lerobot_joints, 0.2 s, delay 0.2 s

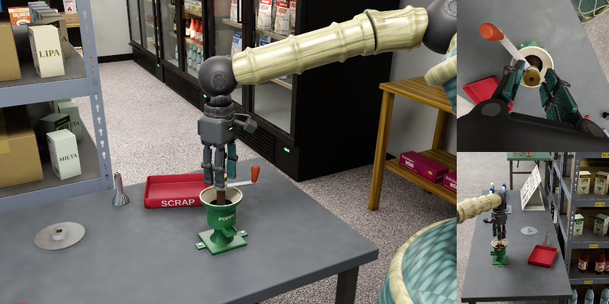R joints 137 27 55 102 -51 -75 33, 695 -50 189, 0 1 -100, -40 92 1, 40. Torso joints 441. Camera -78 490 664, 74 -54 -41, -59 -80 -1
{"j1.pos": 136.6, "j2.pos": 26.7, "j3.pos": 54.9, "j4.pos": 101.7, "j5.pos": -50.5, "j6.pos": -74.8, "j7.pos": 33.2, "grip.pos": 36, "t1.pos": 440.7}

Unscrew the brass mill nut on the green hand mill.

{"j1.pos": 143.4, "j2.pos": 21.3, "j3.pos": 44.8, "j4.pos": 101.8, "j5.pos": -42.5, "j6.pos": -68.3, "j7.pos": 79.0, "grip.pos": 36, "t1.pos": 441.8}
